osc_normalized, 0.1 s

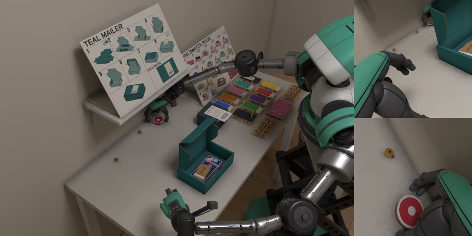R 722 -267 14, 0 1 -100, 100 3 0, 72, tips 15 3 124, 24 90 125, 6 89 125, -10 40 66, -22 39 59. L 571 318 122, -11 -42 -90, -56 78 -29, 85, tips 15 3 124, 24 -97 125, 7 -97 125, -10 -40 66, -22 -39 59. Base. Camera 524 1011 1112, 6 -76 -64, -100 -7 -1

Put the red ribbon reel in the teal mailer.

[0.000, 0.000, 0.007, 0.000, 0.000, 0.000, -0.29, 0.000, 0.000, 0.000, 0.000, 0.000, 0.000, 0.000, 0.000, 0.000, 0.000, 0.000, 0.000, 0.000, 0.000, 0.000, 0.000, 0.000, 0.000, 0.000, 0.000, 0.000, -0.77, 0.000, 0.000, 0.000, 0.000, 0.000, 0.000, 0.000, 0.000, 0.000, 0.000, 0.000, 0.000, 0.000, 0.000, 0.000, 0.000, 0.000, 0.000]
